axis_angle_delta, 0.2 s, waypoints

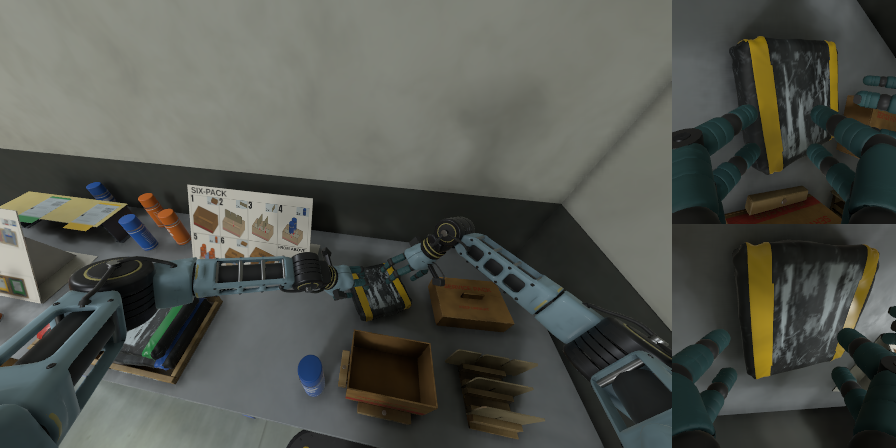R 522 -193 946, 7 40 -91, -32 88 36, 85, tips 19 -51 131, 19 50 131, -19 50 131, -19 -50 131. L 483 -57 945, 31 -55 -77, 10 -79 61, 41, tips 19 29 131, 19 -29 131, -19 -29 131, -19 28 131. Base. Head 0 44. Camera 136 -1 1529, 72 0 -70, 0 -100 0

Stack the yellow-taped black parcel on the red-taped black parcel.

right position: 0.0 0.0 -0.2; rotation: -0.51 0.41 -0.76 0.2; gripper: 8.5; thumb: 0.0 0.0 0.0; index: 0.0 0.1 0.0; middle: 0.0 0.1 0.0; ring: 0.0 -0.1 0.0
left position: 0.1 0.0 -0.3; rotation: 0.24 -0.60 0.77 0.1; gripper: 4.2; thumb: 0.0 0.0 0.0; index: 0.0 0.0 0.0; middle: 0.0 0.0 0.0; ring: 0.0 0.0 0.0
base: 0.0 0.0 0.0
